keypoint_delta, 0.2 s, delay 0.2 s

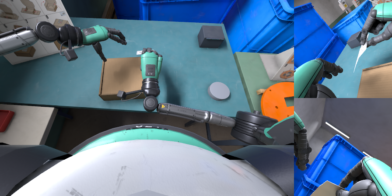R -5 355 353, -4 42 91, 6 -90 42, 0, tips 15 43 124, 17 54 125, 6 45 63, -11 43 56, -22 41 51. L -144 368 384, 31 93 20, -78 37 -51, 96, tips 15 12 123, 21 -105 125, 4 -107 125, -12 -107 121, -28 -105 102. Base. Head 0 63. Camera 535, 0 92 39, 100 0 0

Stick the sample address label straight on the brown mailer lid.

R417499460493503497494495501t501507497i501492497m500500500r500500500l501499500 L500500500t500500500i500498500m500500500r500500500l500500500 B500500500
